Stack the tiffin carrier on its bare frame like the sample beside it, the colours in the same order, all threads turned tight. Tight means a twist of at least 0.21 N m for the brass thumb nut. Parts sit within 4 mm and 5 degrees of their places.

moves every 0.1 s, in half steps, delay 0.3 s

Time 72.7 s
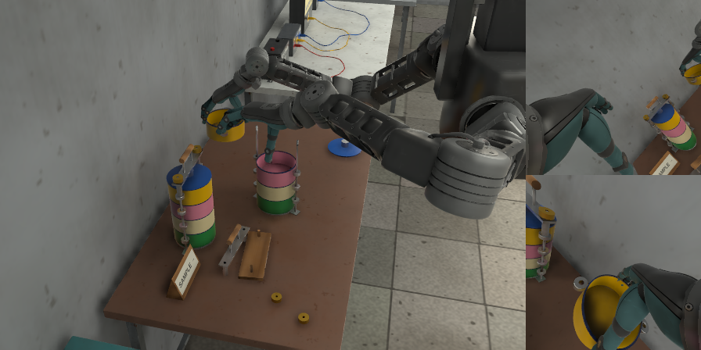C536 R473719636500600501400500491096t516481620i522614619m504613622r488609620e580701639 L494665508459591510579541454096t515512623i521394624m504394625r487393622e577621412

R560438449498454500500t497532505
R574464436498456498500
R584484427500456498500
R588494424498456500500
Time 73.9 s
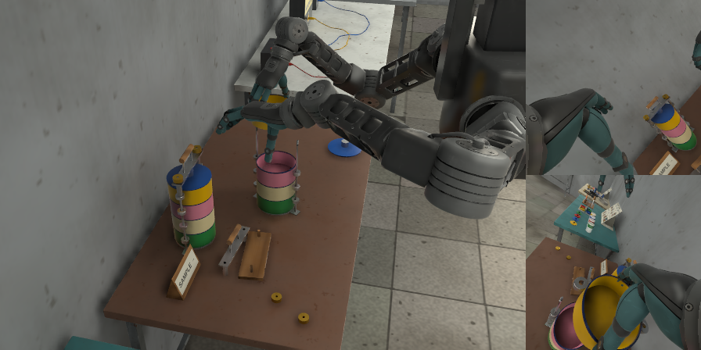C536 R510695604500600502439501421096t515480619i521613619m504613622r488609621e588703645 L494665508459591510579541454096t515512623i521394624m504394625r487393622e577621413

hold
hold
R500506500
R500516500500500502500
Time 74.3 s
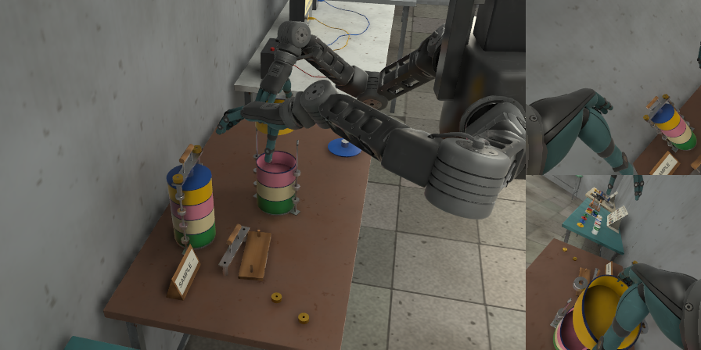C536 R512698602500600502441502419096t516480619i521613619m504613622r488609621e589704645 L494665508459591510579541454096t515512623i521394624m504394625r487393622e577621413

R502532500
R502542500502500502500
R502550500
R500548500
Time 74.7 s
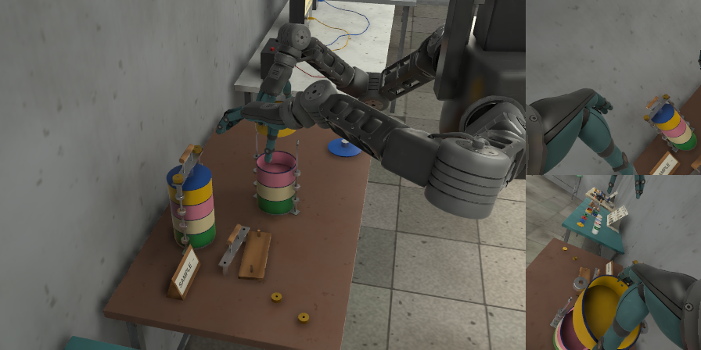C536 R512701602500600502441501419096t516480619i521613619m504613622r488609621e592705645 L494665508459591510579541454096t515512623i521394624m504394625r487393622e577621413

R500536500
R500522500
R498508500
hold
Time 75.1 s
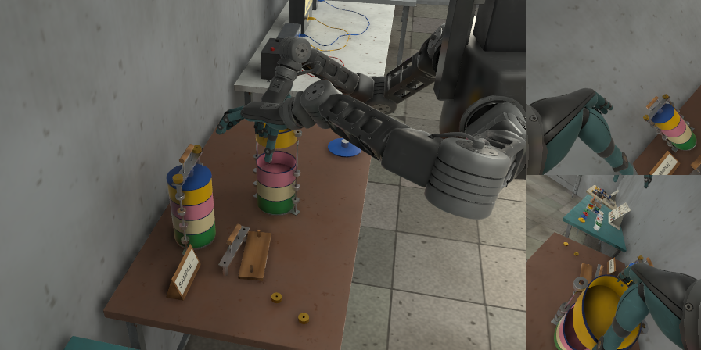C536 R512711602499600502441502419096t516480619i521613619m504613622r488609621e597708645 L494665508459591510579541454096t515512623i521394624m504394625r487393622e577621413

hold
Rt496529505i498474506m500480503
hold
R502500500
R502502500
R502506502502502500500
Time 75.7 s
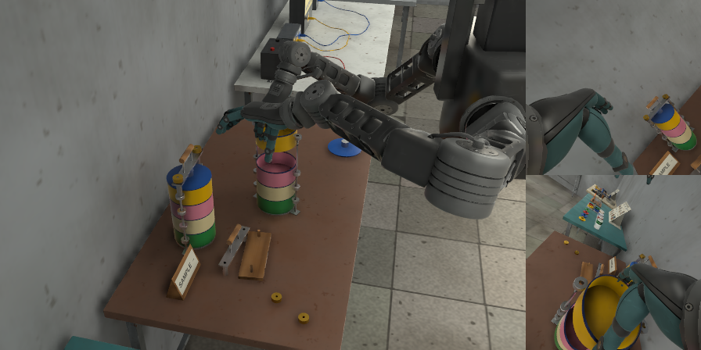C536 R512712602499600502441502419096t516480619i521613619m504613622r488609621e597709645 L494665508459591510579541454096t515512623i521394624m504394625r487393622e577621413

R500508502
R498510500
R498512500
R500512500
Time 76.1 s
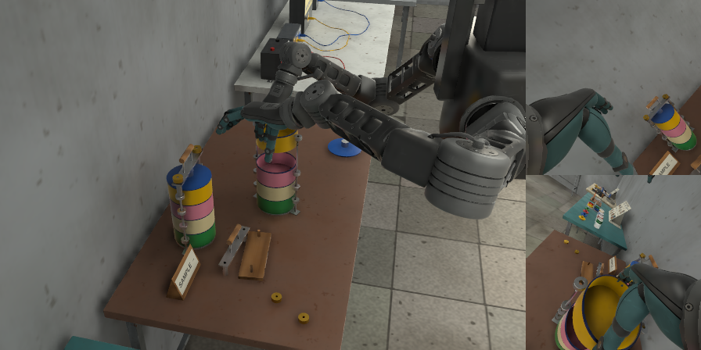C536 R513713603499600503441502419096t516480619i521613619m504612622r488609621e598709645 L494665508459591510579541454096t515512623i521394624m504394625r487393622e577621413

R500510500
R500510500
R500510500
R500510500
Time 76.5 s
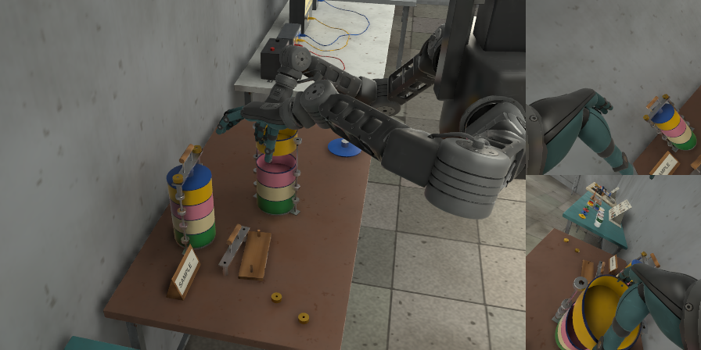C536 R512716603499600503441502419096t516480619i521613619m504612622r488609621e599710645 L494665508459591510579541454096t515512623i521394624m504394625r487393622e577621413

R500510500
R500510500
R500510500
hold
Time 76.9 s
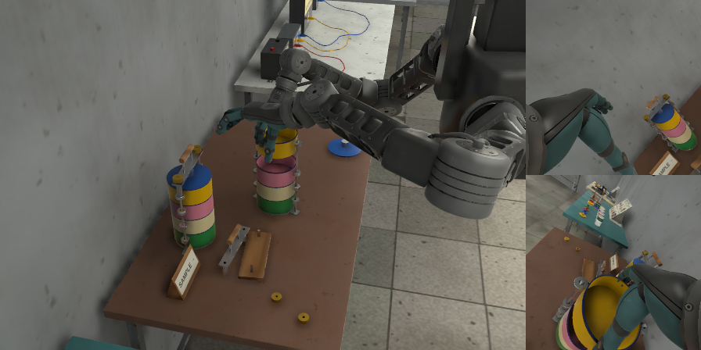C536 R512719603499600503441502419096t516480619i521613619m504612622r488609621e600710645 L494665508459591510579541454096t515512623i521394624m504394625r487393622e577621413

R500502500
hold
hold
hold
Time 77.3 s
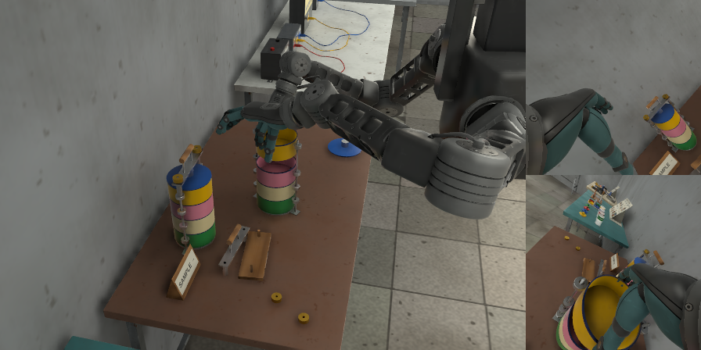C536 R513720603499600503441502419096t516480619i521613619m504612623r488609621e601711645 L494665508459591510579541454096t515512623i521394624m504394625r487393622e577621413

R498504500
R498508500
R500518500
R500526500500500502500
R500532500
R500532500
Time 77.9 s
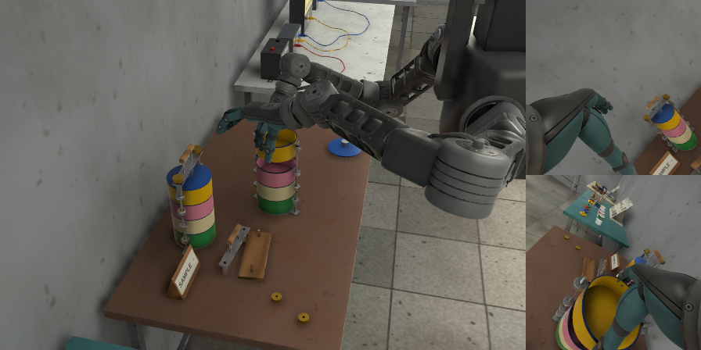C536 R512722603499600503441502419096t516480619i521613619m504612622r488609621e602711645 L494665508459591510579541454096t515512623i521394624m504394625r487393622e577621413

R498526500e508510491
R498518500
R500512500
R500508500
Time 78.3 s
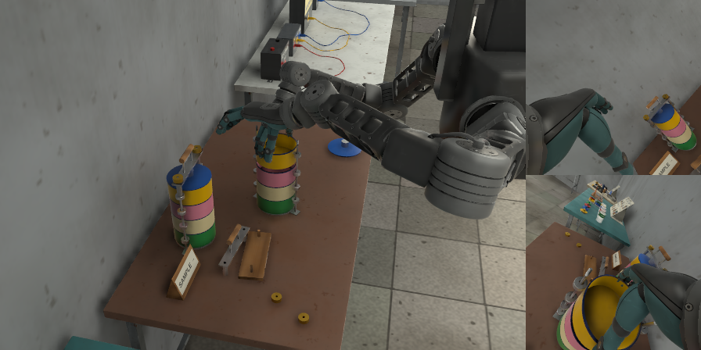C536 R512729603498600503441502419096t516480619i521613619m504612623r488609621e605713644 L494665508459591510579541454096t515512623i521394624m504394625r487393622e577621413

hold
hold
R500502500t499522506i498481506m501485503r502492502
Rt499507502i499494502m500495501r501498501
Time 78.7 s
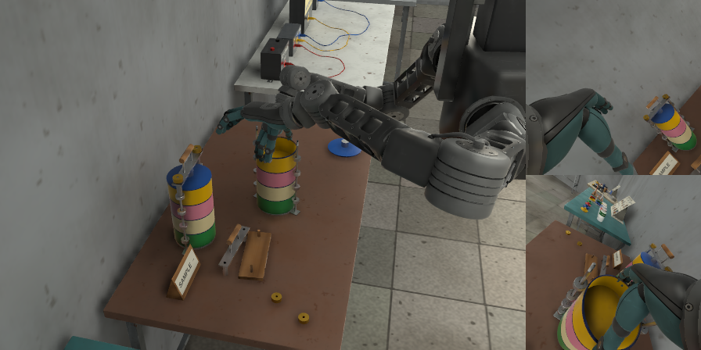C536 R512731602498600503441502419096t516479619i521613620m504612623r488608621e605714643 L494665508459591510579541454096t515512623i521394624m504394625r487393622e577621413

Rt500499499i500501499m500501499r500501499
Rt499498498i500503498m500504498r500504498
Rt499496497i500505496m500505496r500505497
Rt499490492i500512491m500508493r500517488
Rt498491493m500509493r500514490
Rt499496496i500504497r500508494
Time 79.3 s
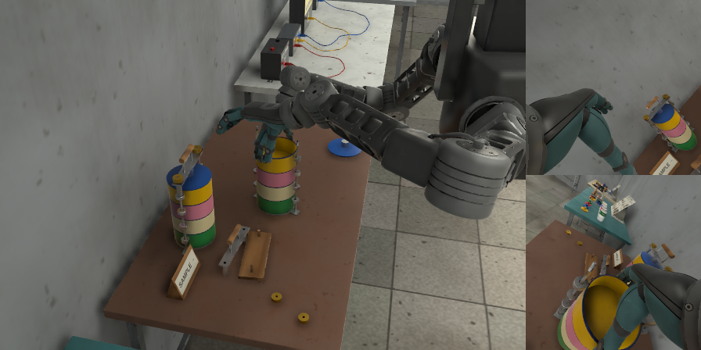C536 R512731602498600503441502419096t516476617i521617617m504616620r488612619e605714643 L494665508459591510579541454096t515512623i521394624m504394625r487393622e577621413

Rt500501501i500499502m500503498r500501498
hold
Ri500499501
hold
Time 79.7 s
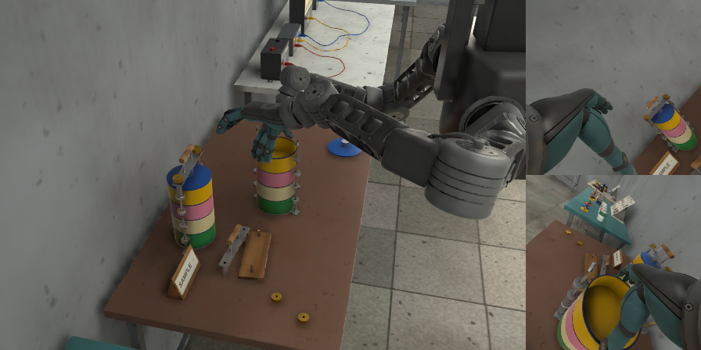C536 R512731602498600503441502419096t514468611i521625611m504624614r488625610e606714643 L494665508459591510579541454096t515512623i521394624m504394625r487393622e577621413

R500498500
R500488500
R500476500
R498452502
R500430500
